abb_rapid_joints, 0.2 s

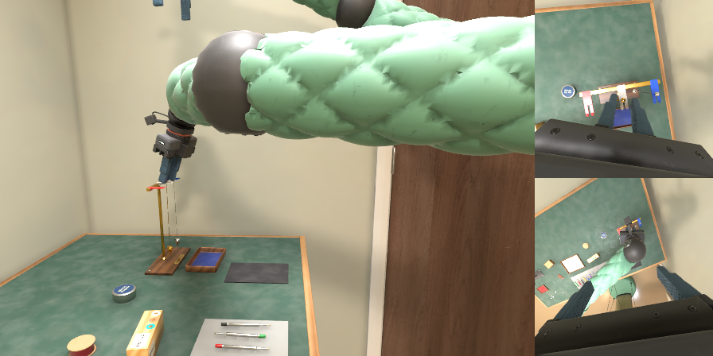R joints 123 29 -98 61 -69 110 -146, 906 -243 651, 0 0 -100, 0 -100 0, 110. L joints 94 -8 -94 51 -102 74 -129, 981 -297 246, 37 -7 -93, -18 -98 0, 24. Torso joints 668. Camera 482 509 418, 26 -95 -19, -97 -26 -1
T_ROB_R: MoveAbsJ [122.8,28.8,-97.8,61.2,-68.7,110.4,-145.6], vmax, fine, tool0;
T_ROB_R: g_MoveTo 110.0;
T_ROB_L: MoveAbsJ [94.1,-8.1,-93.7,50.7,-101.5,74.4,-129.1], vmax, fine, tool0;
T_ROB_L: g_MoveTo 24.2;
Set_torso [668.3];

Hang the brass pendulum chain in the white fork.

T_ROB_L: MoveAbsJ [94.4,-8.2,-93.6,50.7,-101.4,74.6,-129.1], vmax, fine, tool0;
